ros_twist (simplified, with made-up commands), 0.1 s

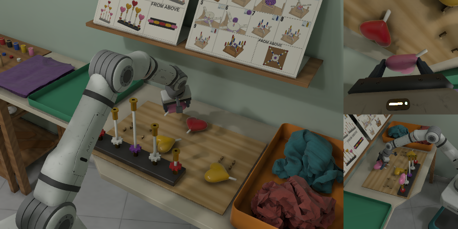R 726 273 876, 36 34 -87, -86 48 -17, 82. Base. Camera -91 -639 1685, 54 62 -57, 77 -64 2

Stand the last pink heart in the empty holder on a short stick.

twist: {linear: {x: -0.055, y: -0.104, z: 0.142}, angular: {x: -0.13, y: -0.70, z: -0.18}}
gripper: {position: 0.072}
cmd_vel: {linear: {x: 0.000, y: 0.000}, angular: {z: 0.00}}
